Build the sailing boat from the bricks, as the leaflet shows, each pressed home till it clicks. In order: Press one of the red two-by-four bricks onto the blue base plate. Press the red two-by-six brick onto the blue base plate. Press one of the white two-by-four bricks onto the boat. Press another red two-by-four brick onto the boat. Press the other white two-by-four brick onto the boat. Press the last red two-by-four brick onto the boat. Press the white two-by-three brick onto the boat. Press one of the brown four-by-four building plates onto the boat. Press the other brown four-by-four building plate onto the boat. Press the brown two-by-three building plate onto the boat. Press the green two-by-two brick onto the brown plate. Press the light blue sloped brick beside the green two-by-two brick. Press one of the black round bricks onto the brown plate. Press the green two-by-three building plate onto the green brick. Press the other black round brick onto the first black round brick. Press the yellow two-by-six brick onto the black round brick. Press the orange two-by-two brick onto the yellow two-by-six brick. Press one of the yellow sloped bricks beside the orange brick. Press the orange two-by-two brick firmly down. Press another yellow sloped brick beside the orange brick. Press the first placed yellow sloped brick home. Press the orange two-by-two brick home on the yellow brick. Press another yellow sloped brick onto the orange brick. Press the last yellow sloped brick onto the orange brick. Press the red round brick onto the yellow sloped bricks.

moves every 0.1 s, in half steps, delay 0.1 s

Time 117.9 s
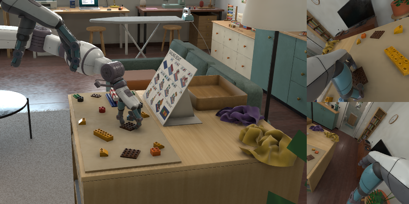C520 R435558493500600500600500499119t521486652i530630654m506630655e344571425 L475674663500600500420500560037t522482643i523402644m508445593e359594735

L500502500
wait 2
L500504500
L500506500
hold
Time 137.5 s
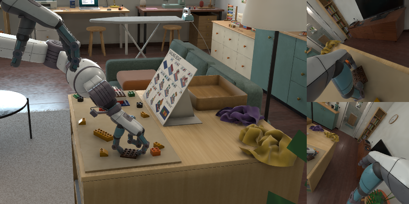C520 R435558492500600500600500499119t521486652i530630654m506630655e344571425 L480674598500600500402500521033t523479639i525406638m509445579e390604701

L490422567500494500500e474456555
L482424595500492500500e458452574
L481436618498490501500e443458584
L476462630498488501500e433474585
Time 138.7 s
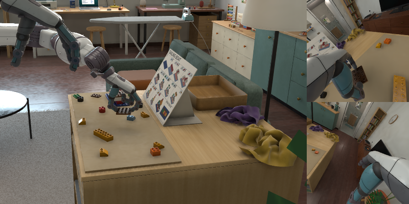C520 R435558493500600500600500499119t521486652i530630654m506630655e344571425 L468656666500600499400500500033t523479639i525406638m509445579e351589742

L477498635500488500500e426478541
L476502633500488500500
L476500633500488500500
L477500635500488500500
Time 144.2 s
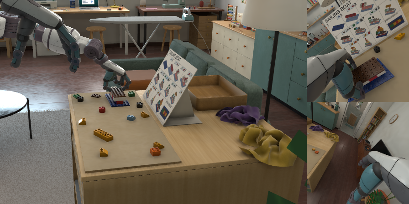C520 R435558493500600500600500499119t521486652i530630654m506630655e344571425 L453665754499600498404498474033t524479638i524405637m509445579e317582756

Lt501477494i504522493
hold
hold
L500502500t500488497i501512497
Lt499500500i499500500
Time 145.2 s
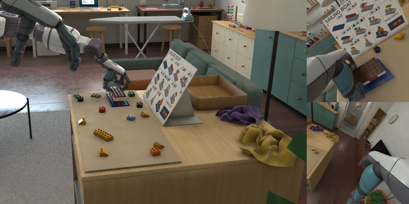C520 R435558493500600500600500499119t521486652i530630654m506630655e344571425 L453664754498600498404498473036t524481641i523403640m509445579e317582756

L496456501500498500500m500501506
L486452505500488500500m500502509
L473458508502476499500m500501509
L452476512502462499500m500500507
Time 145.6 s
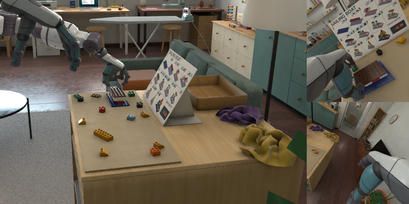C520 R435558493500600500600500499119t521486652i530630654m506630655e344571425 L450655755499600498406499466037t523482643i522402644m509447588e313579757

L436492518502452499500m500499505
L426504522500442500500
L423508522502438499500
L423522522503438500500
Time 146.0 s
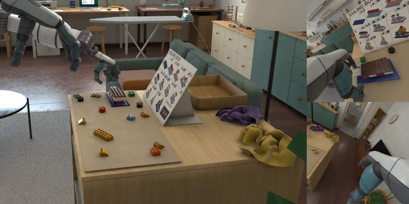C520 R435558493500600500600500499119t521486652i530630654m506630655e344571425 L437654759501600499425500434038t523482643i522402644m509446592e303576758

L425534521503442500500
L438540517501450502500
L449540515503460503500
L470530511503474503500
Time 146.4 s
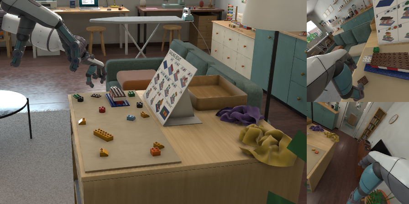C520 R435558493500600500600500499119t521486652i530630654m506630655e344571425 L424661763502600500453501412038t523482643i522402644m509446592e299575758

L483520505501486502500
hold
hold
hold
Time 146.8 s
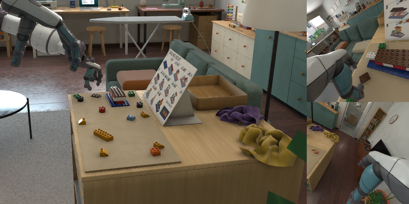C520 R435558493500600500600500499119t521486652i530630654m506630655e344571425 L422663763501600501458501409038t523482643i522402644m509446592e300575758

hold
L503506500t500498497i501502497
L504512502t501495491i502506491
L507526502500498503500t501492491i502508492
L511536501t501496494i501504495
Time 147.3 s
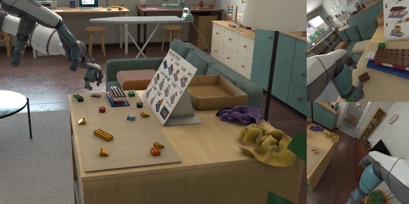C520 R435558493500600500600500499119t521486652i530630654m506630655e344571425 L422665764501600501458501409029t524477635i524408636m509446592e301576758

L514546501t501497498i501504499
L511548501i500504500
L504546502t500498500i500503500
L500540500t500498500
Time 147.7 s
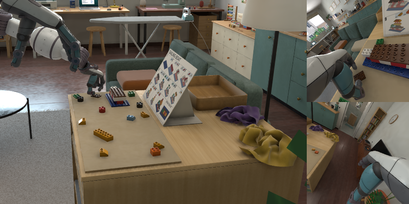C520 R435558493500600500600500499119t521486652i530630654m506630655e344571425 L425674764500600500459500409024t524474634i525413635m509446592e306579758

L498530501t500499500
L500518500t500497499i500503499m500500499
Lt500499500i500500501m500500501
Lt500499500i500501501
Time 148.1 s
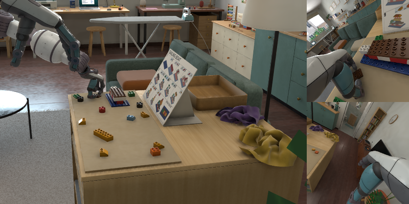C520 R434558492500600500600500499119t521486652i530630654m506630655e344571425 L425678764500600501459501409022t524472633i525413634m509446593e307580757

Lt500497500i500503500m500500498
Lt500496499i500504499m500501496
hold
L500504500t501493499i501507499m500500496
L500496500t502488497i502511497m500500496
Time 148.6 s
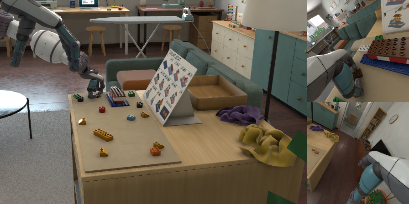C520 R435558492500600500600500499119t521486652i530630654m506630655e344571425 L425678764500600501459501409016t524468632i526417633m509446589e307580757

L500494500t501485495i502513495m500500496
Lt501487496m500500496
L500498500t501485495i502514495m500500496
Lt501485494m500500496
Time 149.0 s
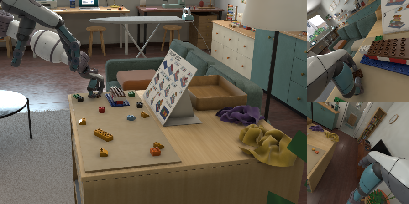C520 R435558493500600500600500499119t521486652i530630654m506630655e344571425 L425677764500600501459501409012t525465633i526419634m509446583e307580757

Lt501484493i503515494
Li503516493m500499498
hold
Lm500498498
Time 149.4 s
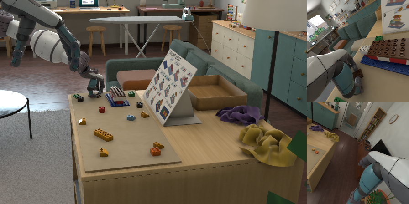C520 R435558493500600500600500499119t521486652i530630654m506630655e344571425 L425677764500600501459501409012t525465634i526419635m509445580e307580757

hold
hold
L501494502
L501484502
L507462502500508500500
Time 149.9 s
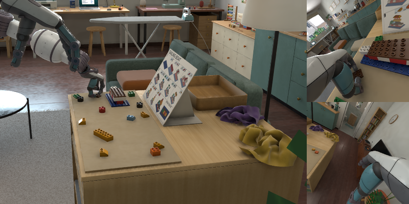C520 R435558493500600500600500499119t521486652i530630654m506630655e344571425 L425676764500600501459501409013t525465634i526419635m509444579e306579757

L517444504500518500500
L532432506500532500500
L546436507500546500500
L555456511499558498500
